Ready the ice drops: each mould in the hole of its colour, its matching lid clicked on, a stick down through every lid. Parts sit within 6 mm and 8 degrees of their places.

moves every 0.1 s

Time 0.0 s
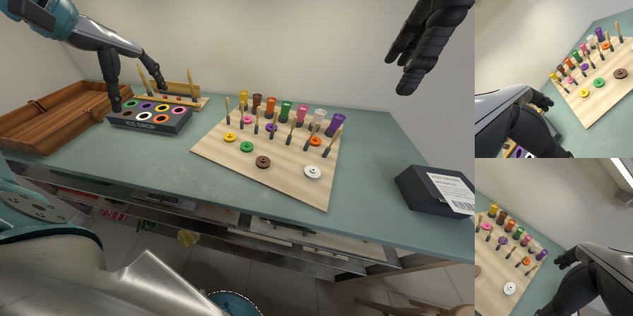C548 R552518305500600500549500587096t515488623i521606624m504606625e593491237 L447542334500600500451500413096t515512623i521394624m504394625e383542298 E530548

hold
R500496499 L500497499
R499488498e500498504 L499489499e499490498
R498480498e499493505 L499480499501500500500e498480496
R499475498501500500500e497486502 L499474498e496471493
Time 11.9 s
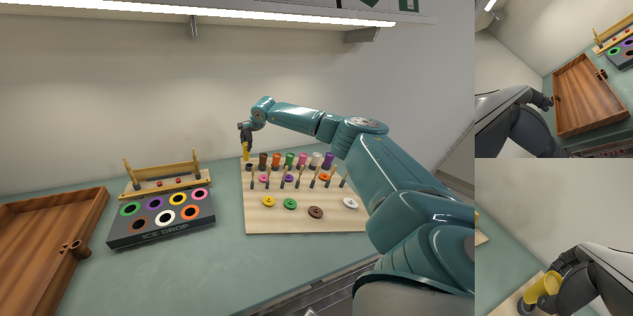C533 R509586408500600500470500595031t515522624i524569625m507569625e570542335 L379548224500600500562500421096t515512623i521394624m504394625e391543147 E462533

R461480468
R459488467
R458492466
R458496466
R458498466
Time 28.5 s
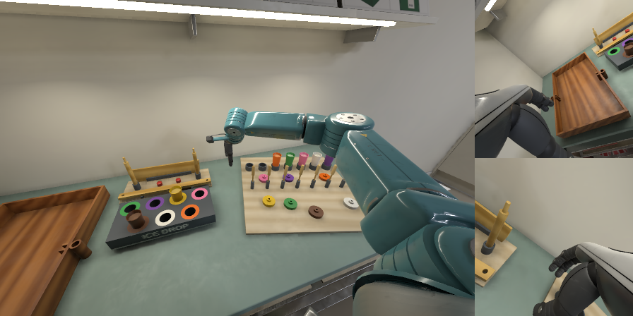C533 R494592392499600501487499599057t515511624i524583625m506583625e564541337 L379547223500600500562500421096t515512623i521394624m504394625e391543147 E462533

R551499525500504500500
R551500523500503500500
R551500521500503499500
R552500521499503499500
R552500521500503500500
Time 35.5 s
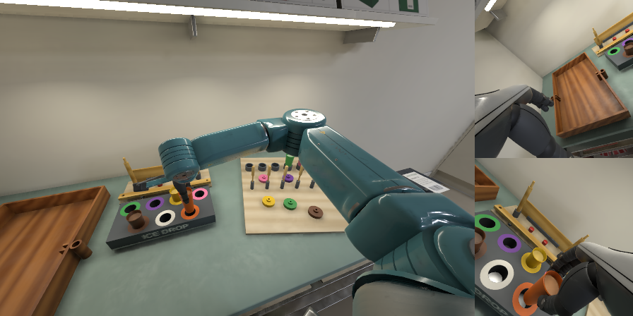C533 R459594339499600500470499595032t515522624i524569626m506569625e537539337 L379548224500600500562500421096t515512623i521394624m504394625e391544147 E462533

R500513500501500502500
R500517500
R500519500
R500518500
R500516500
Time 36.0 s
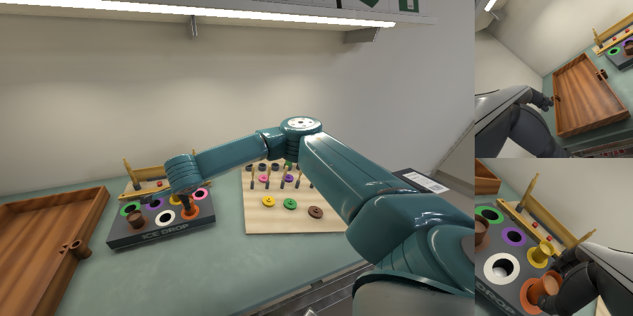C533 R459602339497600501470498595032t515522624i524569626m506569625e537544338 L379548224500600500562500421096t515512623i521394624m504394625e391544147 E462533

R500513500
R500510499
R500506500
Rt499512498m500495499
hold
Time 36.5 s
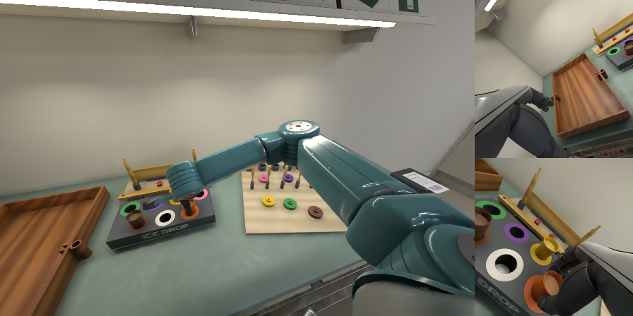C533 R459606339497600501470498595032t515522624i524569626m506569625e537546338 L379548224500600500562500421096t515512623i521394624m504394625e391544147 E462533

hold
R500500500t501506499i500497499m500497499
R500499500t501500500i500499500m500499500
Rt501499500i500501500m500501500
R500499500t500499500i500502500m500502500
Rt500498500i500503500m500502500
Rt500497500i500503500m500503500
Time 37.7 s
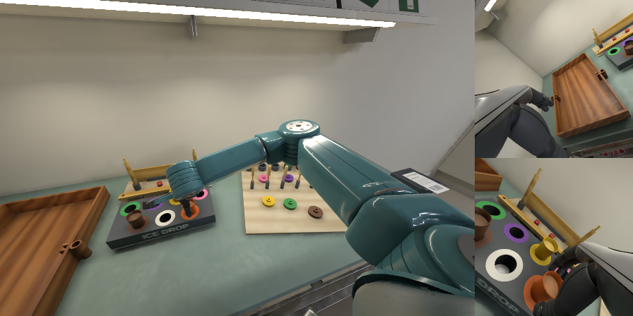C533 R459606339497600501470498595056t515511624i524583626m506583626e537546338 L379548224500600500562500421096t515512623i521394624m504394625e391544147 E462533

R500496500
R501486500
R504477503
R513478510
R525483518
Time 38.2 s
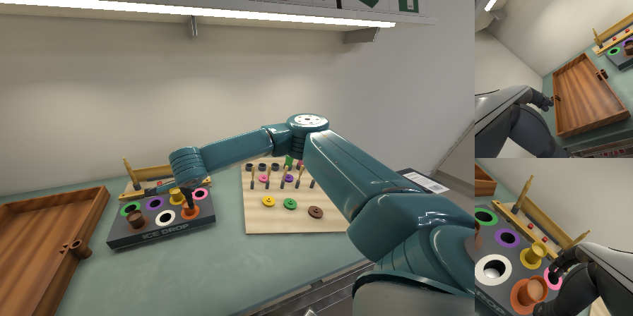C533 R463597342497600501470498595057t515511624i524583626m506583626e541542338 L379548224500600500562500421096t515512623i521394624m504394625e391544147 E462533

R536487525499502500500
R542489529499503500500
R544491531500504500500
R545493532500505499500
R545494533500505499500
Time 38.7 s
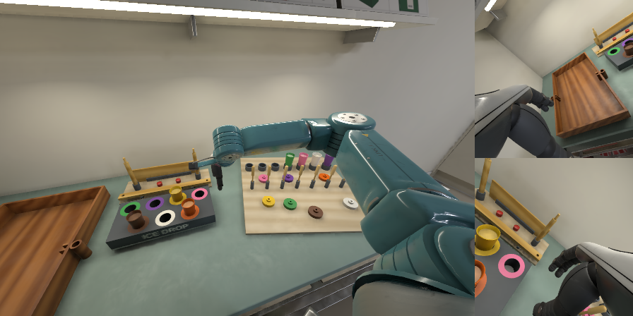C533 R485592358498600500477499597057t515511624i524583626m506583626e564541337 L379548224500600500562500421096t515512623i521394624m504394625e391544147 E462533

R546495533500506499500
R546495532500506500500
R545496532500506499500e533499487
R545496532500507499500e528498487
R545496532500507499500
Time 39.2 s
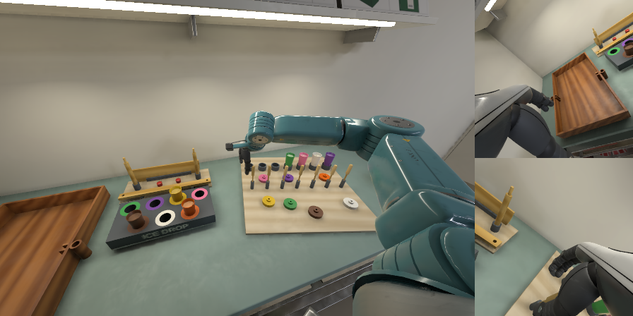C533 R510590375499600500488499599057t515511624i524583626m506583626e583541330 L379548224500600500562500421096t515512623i521394624m504394625e391544147 E462533

R546497532500507499500
R546498533500506500500
R545498533500506500500
R545498532500506499500
R545499532500506499500
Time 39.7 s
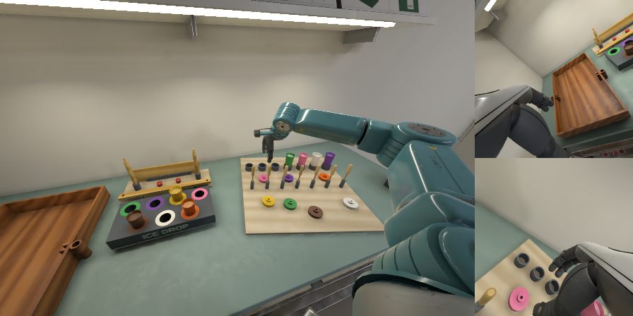C533 R534589393499600500499500600057t515511624i524583626m506583626e593543324 L379548224500600500562500421096t515512623i521394624m504394625e391544147 E462533

R546501532500506499500
R545502533501506500500
R545504532501505500500
R544508531500504499500
R540512528500503499500
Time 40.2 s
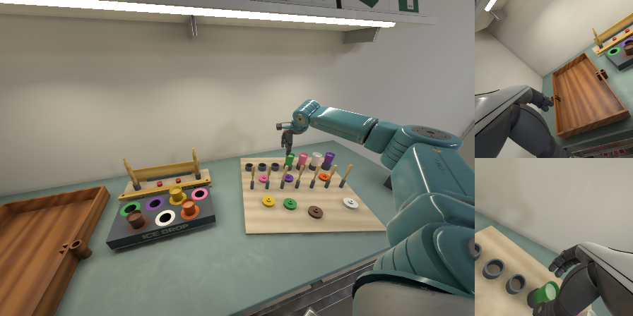C533 R558591410500600499508501600057t515511624i524583626m506583626e595544323 L379548224500600500562500421096t515512623i521394624m504394625e391544147 E462533

R529517521
R518518513
R508511506501500500500
hold
R500500500
hold
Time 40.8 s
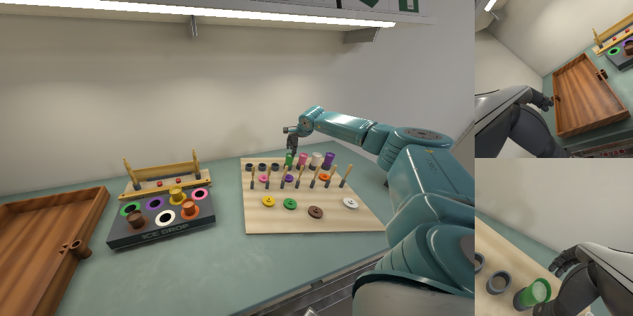C533 R564597415500600500509500600057t515511624i524583626m506583626e594545324 L379548224500600500562500421096t515512623i521394624m504394625e391544147 E462533

R500502500t500504500i500496500m500496500
R500508500t500505500i500495500m500495500
R500513500t500505500i500495500m500495500
R500515501t500504500i500495500m500495500
R500515501t500504500i500494500m500495500
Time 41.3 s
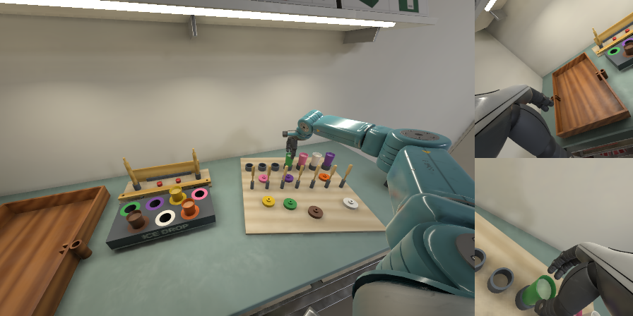C533 R565601415500600500509500600046t515516624i524577626m506577626e593546324 L379548224500600500562500421096t515512623i521394624m504394625e391544147 E462533

R500513500t500504500i500494500m500495500e499499501
R500510500t500504500i500494500m500495500
Rt500504500i500494500m500495500
Rt500504500i500494500m500494500
Rt500499500i500499500m500494500
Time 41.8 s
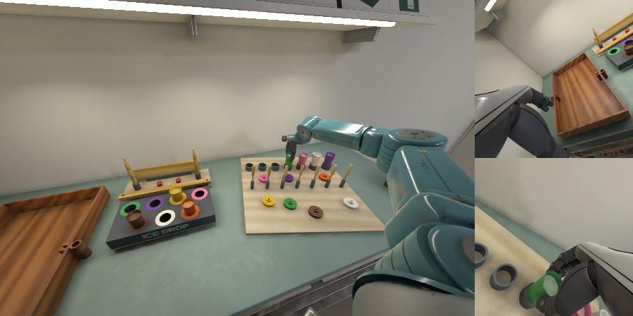C533 R565605415500600500509500600034t515520625i524569626m506569626e593546325 L379548224500600500562500421096t515512623i521394624m504394625e391543147 E462533

Rm500494500
Rt500505499i499496499m500499499
Rt501512498i499493498m500498498
Rt501513498
Rm500497499
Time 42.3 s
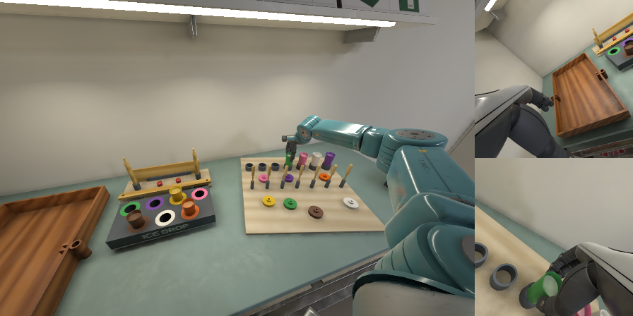C533 R565605415500600500509500600032t515520624i524567625m506567625e593546325 L379548224500600500562500421096t515512623i521394624m504394625e391543147 E462533

R500497500m500496499
R500486500i499493499
R498475499
R494467497t501512498
R485466493500499500500i499492498m500495498
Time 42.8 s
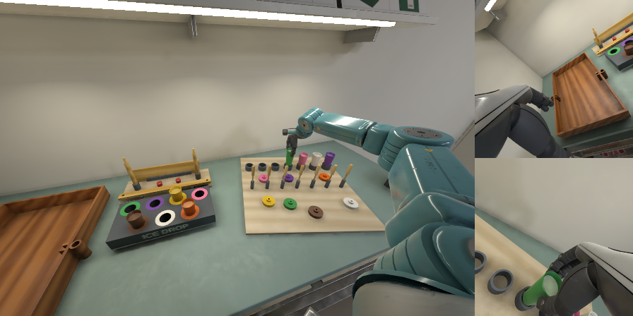C533 R564596414500600500509500600031t515521624i524567626m506567625e594544324 L379548224500600500562500421096t515512623i521394624m504394625e391543147 E462533

R471468487500497500500t501514497
R459473482500495500500i499491498
R453479479499493500500t502515497
R450485478499492499500t502514497
R449489477500491500500
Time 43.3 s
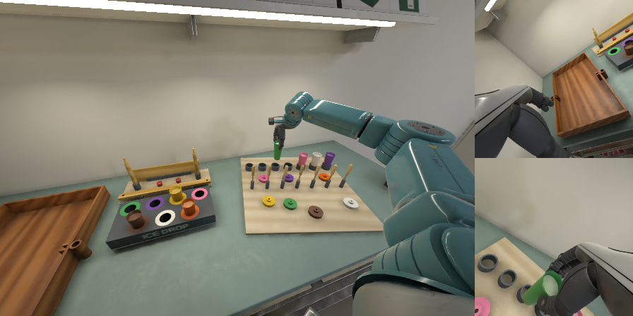C533 R543583405500600500499500600031t515521624i525567626m506567625e591542325 L379548224500600500562500421096t515512623i521394624m504394625e391543147 E462533

R448491477500491500500
R448494477499490500500e483492510
R448495477499489500500
R449496476500488501500
R449498476500488501500
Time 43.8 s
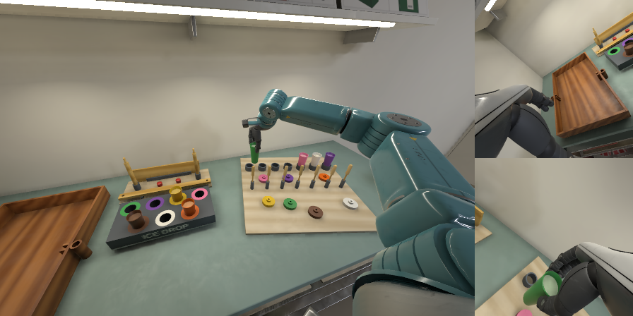C533 R515580392500600500480500598031t515521624i525567626m506567625e583539330 L379548224500600500562500421096t515512623i521394624m504394625e391544147 E462533

R448499477500488500500
R447499477499488500500
R448499476499488500500e470493510
R449500476500487500500
R449500477500487501500
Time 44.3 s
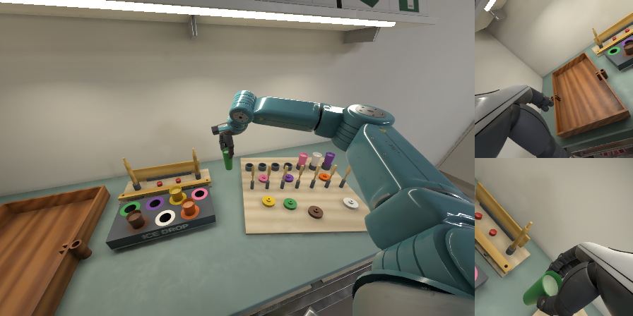C533 R488580380501600500458500591031t515521624i525567626m506567625e568536336 L379548224500600500562500421096t515512623i521394624m504394625e391543147 E462533

R448501477500487501500
R448501477500488500500
R448501476500488500500
R448502476500488501500
R448502477500488501500
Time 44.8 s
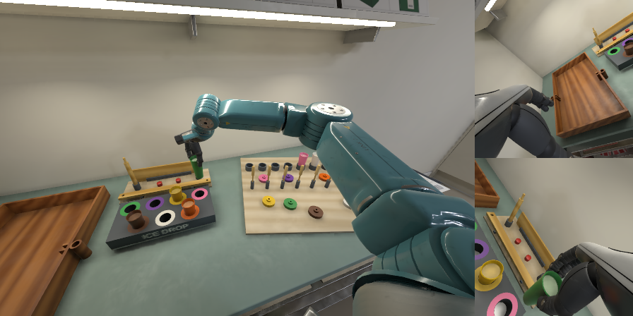C533 R460580367500600500439500579031t515521624i525567626m506567625e548536338 L379548224500600500562500421096t515512623i521394624m504394625e391543147 E462533

R449502477500489500500e458498496
R448503477500489500500e457498493
R448504476500490501500
R449506476500491501500
R449507477501491501500
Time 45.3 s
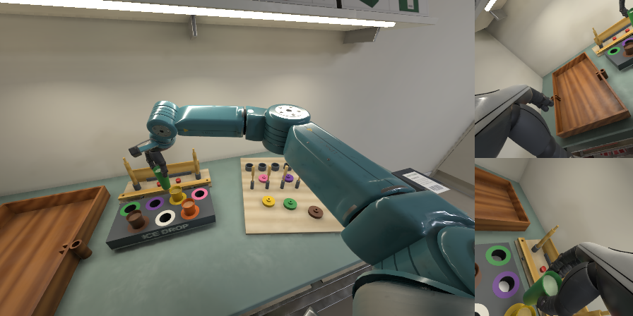C533 R433583354501600499425501566031t515521624i525567626m506567625e524536334 L379548224500600500562500421096t515512623i521394624m504394625e391543147 E462533

R449508477501492501500
R450511478500493500500
R454514480500495500500
R465518484t503514497i498490497
R479518490
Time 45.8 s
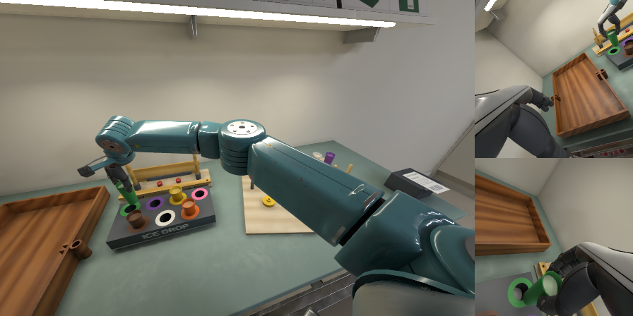C533 R408589343501600499418501557031t515521624i525567626m506567625e501541321 L379548224500600500562500421096t515512623i521394624m504394625e391543147 E462533

R491511497501500501500
hold
hold
R499504501499500501500
R499508502498500502500
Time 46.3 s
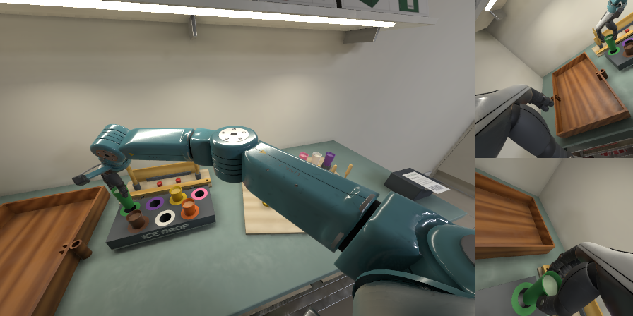C533 R406593343500600499418500557031t516521624i524567626m506566625e498543319 L379548224500600500562500421096t515512623i521394624m504394625e391544147 E462533

R499513501
R500517501
R500519500
R500518500
R500516500
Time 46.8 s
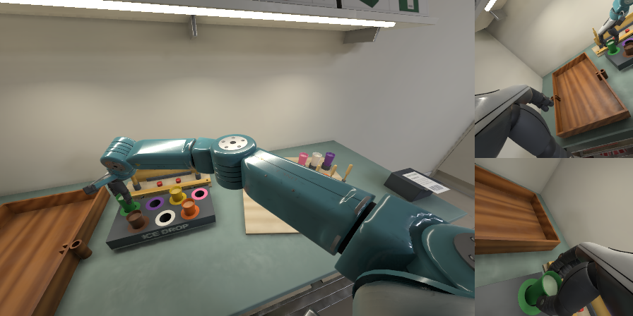C533 R405601343498600498418500557031t516521624i524567626m506566625e498548319 L379548224500600500562500421096t515512623i521394624m504394625e391544147 E462533

R500513500
R500510500
R500506500
hold
hold
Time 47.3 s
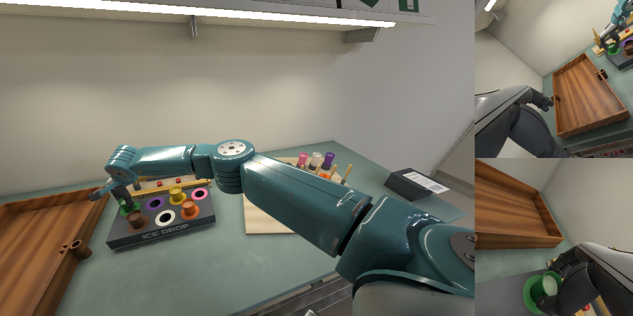C533 R405606343498600498418500557031t516521624i524567626m506566625e498550319 L379548224500600500562500421096t515512623i521394624m504394625e391544147 E462533

R500499500t501511498i499493498m500497499
R500498500t500504500i500498500m500499500
Rt500499500i500501500m500501500
Rt500499500i500501500m500501500
Rt500498500i500502500m500502500
Rt500498500i500502500m500502500
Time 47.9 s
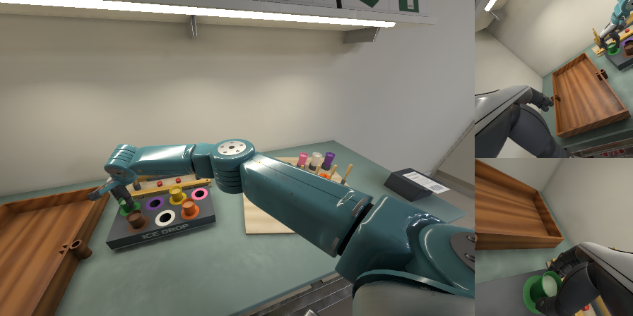C533 R405605343498600498418500557035t516519625i525569626m506568625e498550319 L379548224500600500562500421096t515512623i521394624m504394625e391544147 E462533

Rt500495500i500507500m500507500
Rt500491500i499512500m500513500
Ri499511500m500512500
Rt500497500i499507499
hold
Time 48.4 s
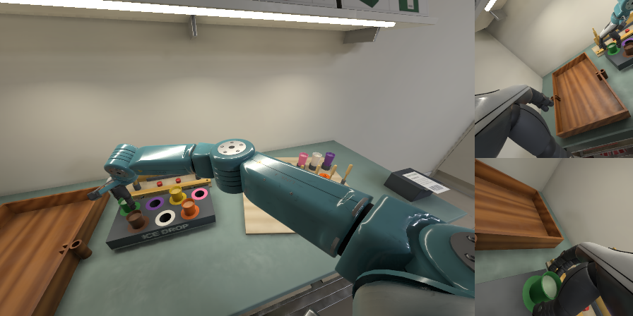C533 R405605343498600498418500557057t515510625i524582626m506582625e498550319 L379548224500600500562500421096t515512623i521394624m504394625e391544147 E462533

R500495500
R501482500
R507472503
R520472508500501500500
R533477514500502500500
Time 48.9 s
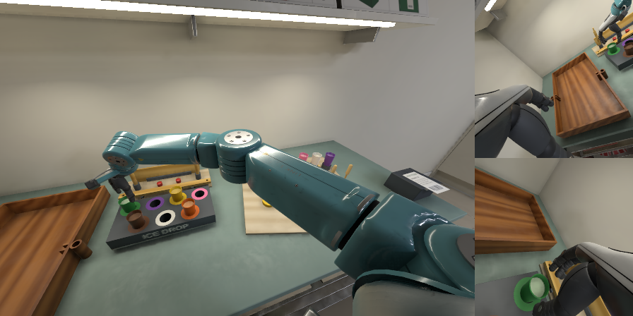C533 R409596344498600499418499558057t515511625i524583625m506583625e503545323 L379548224500600500562500421096t515512623i521394624m504394625e391544147 E462533

R543482518499504499500
R549487520499506499500
R551491520500508500500
R552494521500509499500
R552494521499509499500
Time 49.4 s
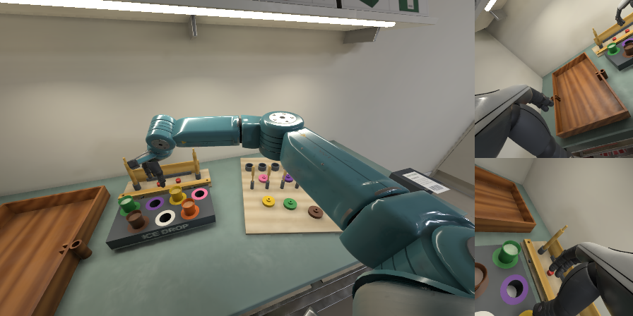C533 R431589353498600499425499566057t515511625i524583625m506583625e527540335 L379548224500600500562500421096t515512623i521394624m504394625e391544147 E462533

R552495521499510499500
R552497521500511499500
R552497521500511499500
R552498521500511499500
R552498521499512499500
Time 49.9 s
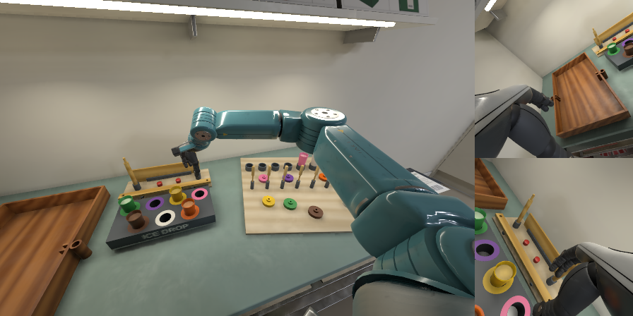C533 R462587366498600499440500580057t515511625i524583625m506583625e550539338 L379548224500600500562500421096t515512623i521394624m504394625e391544147 E462533

R551499521499513499500
R551499521500513500500
R551499521500512500500
R552499521500513499500e535499491
R552499521500513499500e532499490
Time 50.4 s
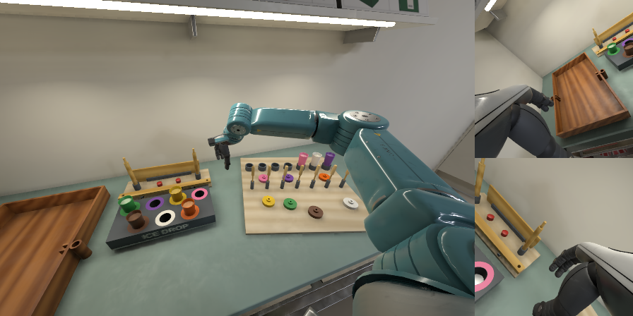C533 R489586377498600499461500592057t515511625i524583625m506583625e571539335 L379548224500600500562500421096t515512623i521394624m504394625e391544147 E462533

R551499521500513499500e530500489
R551500521500513499500
R551500521500513499500
R552501521500513499500
R552500522500512499500
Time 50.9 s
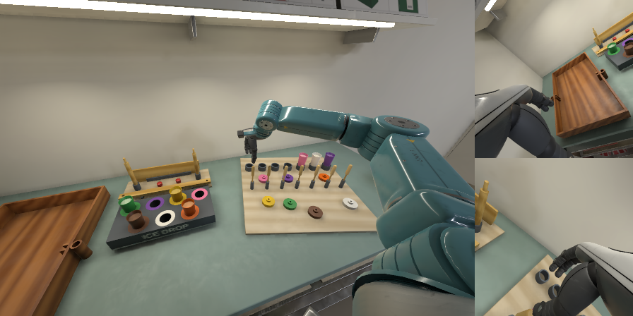C533 R517587389499600499484500599057t515511625i524583625m506583625e586541329 L379548224500600500562500421096t515512623i521394624m504394625e391544147 E462533

R551501521500512500500
R551501521500511500500
R551502521501511499500
R551502521501511499500
R551503521500510499500
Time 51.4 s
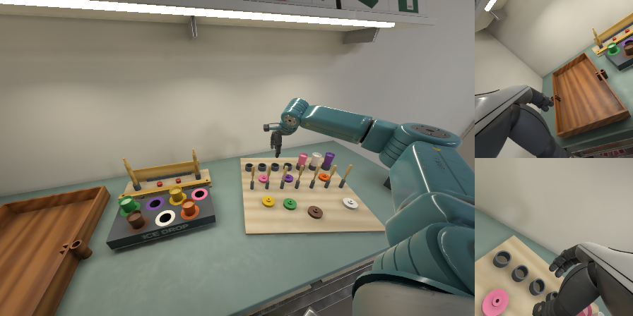C533 R544587400500600500504500600057t515511625i524583625m506583625e595543323 L379548224500600500562500421096t515512623i521394624m504394625e391544147 E462533

R552504521500509500500
R552506521500509500500
R551508520501508499500
R549510520501506499500
R544514518500505500500
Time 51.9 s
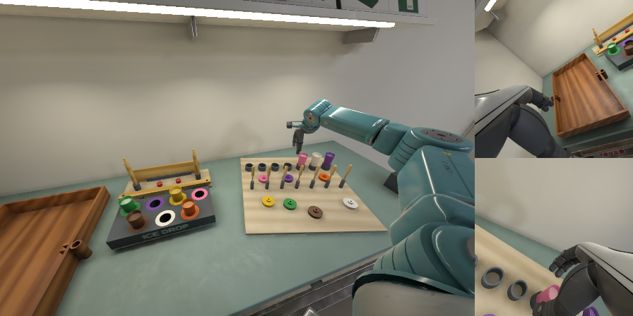C533 R571591411500600500519500598057t515511625i524583625m506583625e598544321 L379548224500600500562500421096t515512623i521394624m504394625e391544147 E462533

R533517514500503500500
R521517508
R509509504
R502503501
R499500500
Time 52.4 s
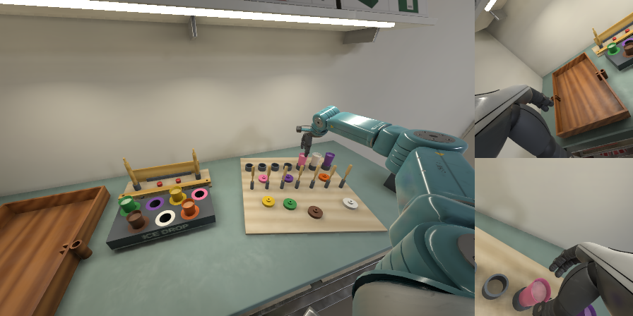C533 R581597415500600499522501598057t515511625i524583625m506583625e597546321 L379548224500600500562500421096t515512623i521394624m504394625e391544147 E462533

hold
R500502500t500506500i500495500m500496500
R499508500m500495500
R499513500t500506500i500495500m500495500
R499515500t500504500i500495500m500495500
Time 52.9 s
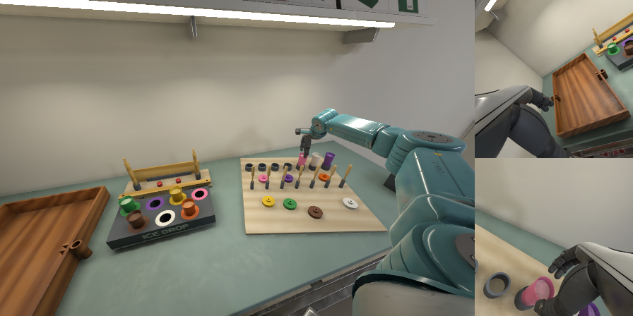C533 R581600415500600500522500598047t516516625i524578625m506578625e597546322 L379548224500600500562500421096t515512623i521394624m504394625e391544147 E462533

R500515500t500504500i500495500m500495500
R500513500t499504500i500496500m500495500
R500510500t499504500i500496500m500495500
Rt500504500i500496500m500495500
Rt500505500i500496500m500495500
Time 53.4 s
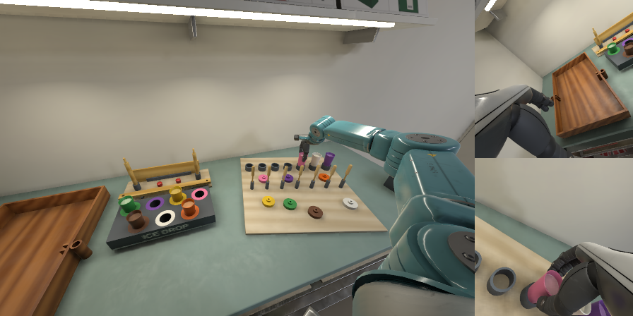C533 R581606415500600500522500598035t515521625i524572625m506571625e596547322 L379548224500600500562500421096t515512623i521394624m504394625e391544147 E462533

Rt500500499i500496500m500498500
Rt500503499i501500500
Rt501508499i500499500m500497499
Rt501514498i499497499m500495498
Rt501514497i499494499m500494498
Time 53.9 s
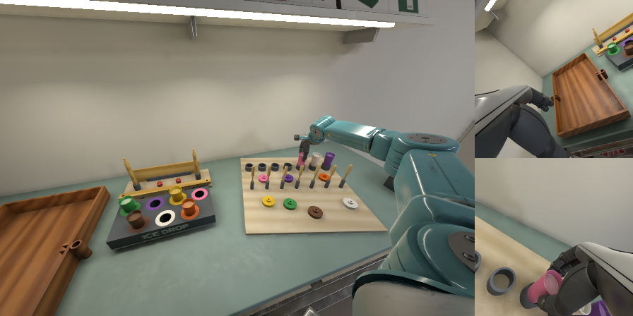C533 R581606415500600500522500598032t515523624i524571625m506569626e596547322 L379548224500600500562500421096t515512623i521394624m504394625e391544147 E462533

Rt501514497i499493498m500492497
R500496500
R500486500
R499475499i499493499
R495468498
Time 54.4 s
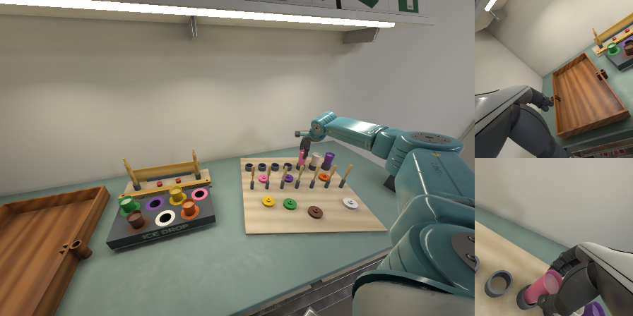C533 R581600415500600500522500598031t516524624i524570625m506569625e597546321 L379548224500600500562500421096t515512623i521394624m504394625e391544147 E462533

R488466495
R475467489
R464470483
R456476480
R453484478
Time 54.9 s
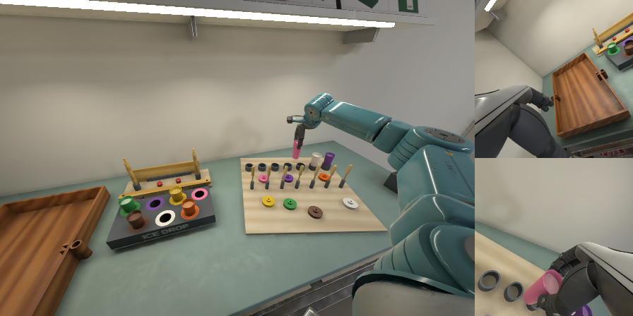C533 R566584408500600500522500598031t516524624i524570625m506569625e598544321 L379548224500600500562500421096t515512623i521394624m504394625e391544147 E462533

R451489478
R450492478
R450494477
R450497477e483495512
R450498477e480494513
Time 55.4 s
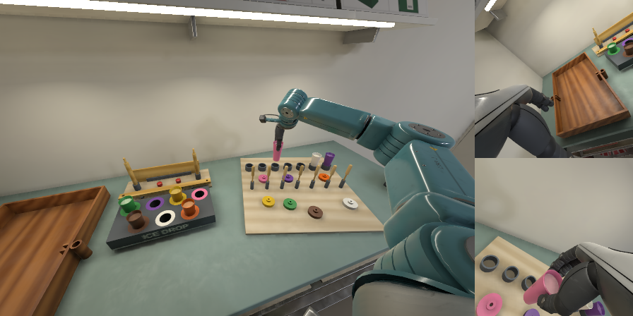C533 R543580397500600500522500598031t516524624i524570625m506569625e591543326 L379548224500600500562500421096t515512623i521394624m504394625e391544147 E462533

R450498477
R451500477
R451501478
R450501478
R450502477
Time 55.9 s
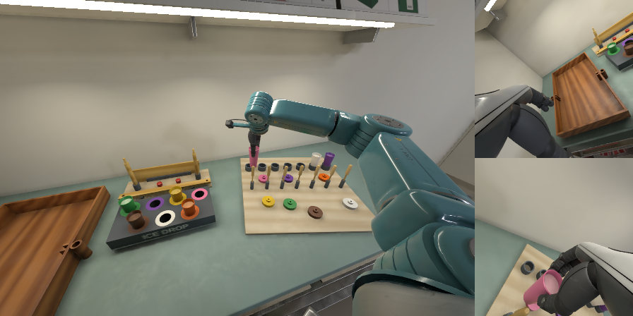C533 R514580384500600500522500598031t516524624i524570625m506569625e576541333 L379548224500600500562500421096t515512623i521394624m504394625e391544147 E462533

R450503477
R450503477e460494510
R450504478e457495508
R451505478
R451507477
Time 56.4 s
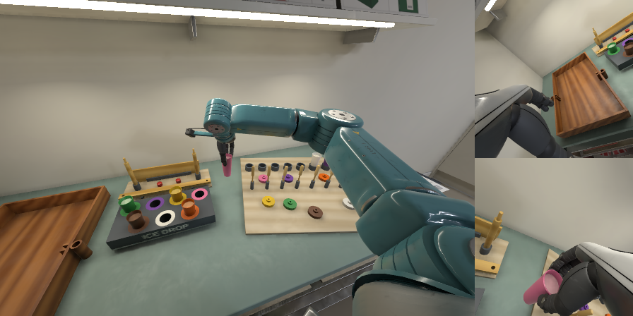C533 R487582372500600500522500598031t516524624i524570625m506569625e555540338 L379548224500600500562500421096t515512623i521394624m504394625e391544147 E462533

R452509477t500513497m500493498
R453513478
R458516481
R470519486
R483518492
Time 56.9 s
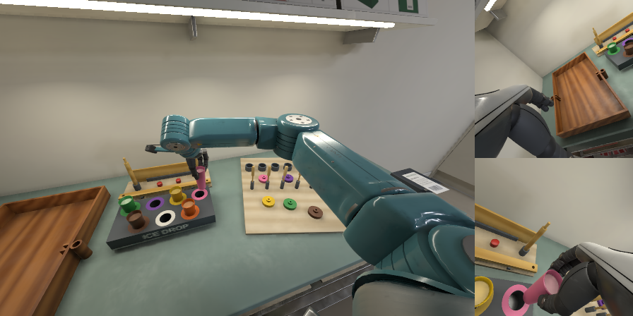C533 R465590361500600500522500598031t515524624i524570625m507569625e533543337 L379548224500600500562500421096t515512623i521394624m504394625e391544147 E462533

R493511497
hold
hold
hold
R500504499502500501500
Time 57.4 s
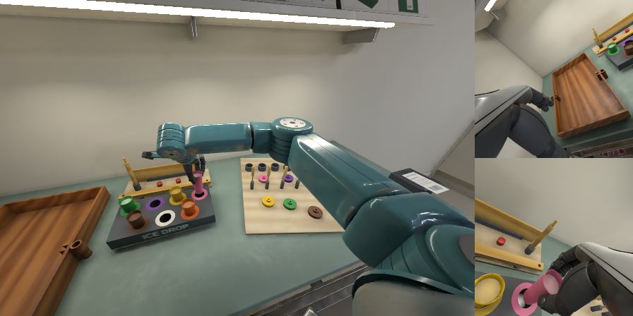C533 R463593361500600500522500598031t515524624i524570625m507569625e531544336 L379548224500600500562500421096t515512623i521394624m504394625e391544147 E462533

R500508498503500501500
R500513498
R500516499
R500519500
R500519501
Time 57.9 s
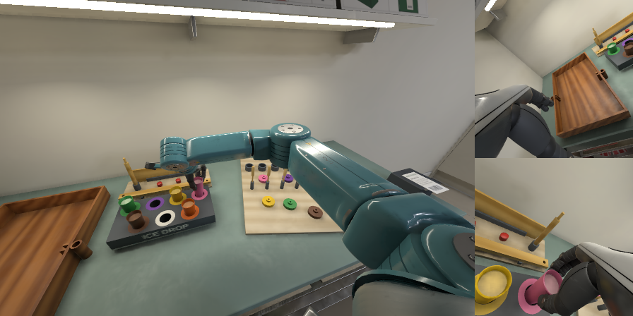C533 R463601360499600502522498598031t515524624i524570625m507569625e531548336 L379548224500600500562500421096t515512623i521394624m504394625e391544147 E462533

R500516500
R500513499
R500509500
R500506500
R500503500
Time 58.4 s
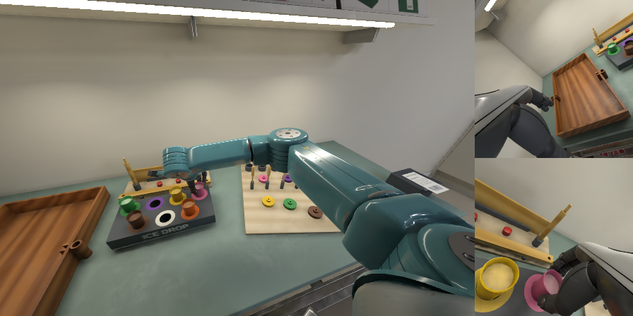C533 R463606360499600503522498598031t515524624i524570625m507569625e531551336 L379548224500600500562500421096t515512623i521394624m504394625e391544147 E462533

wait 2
R500500500t500507499i500496499m500496499
R500498500t501500500i500499500m500499500
Rt500499500i500501500m500501500
Rt500499500i500502500m500502500
Rt500499500i500503500m500503500
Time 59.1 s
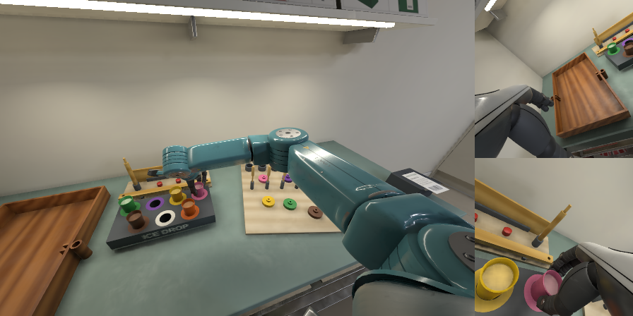C533 R463606360499600502522498598035t515521625i524572625m507571626e531550336 L379548224500600500562500421096t515512623i521394624m504394625e391544147 E462533

Rt500498500i500503500m500503500
Rt500492500i500508500m500508500
Rt500490500i500509500m500510500
hold
hold
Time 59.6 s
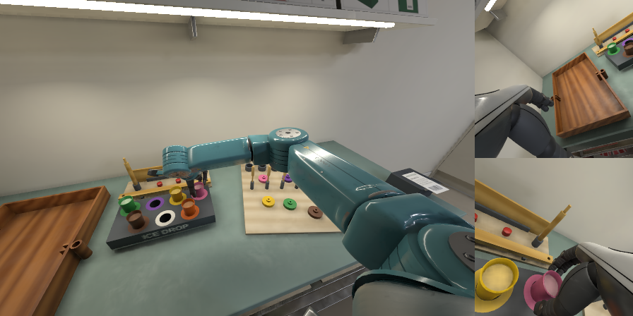C533 R463606360499600502522498598054t515512625i524582625m507581626e531550336 L379548224500600500562500421096t515512623i521394624m504394625e391544147 E462533

hold
R501486500
R504472502
R517468507
R531473512
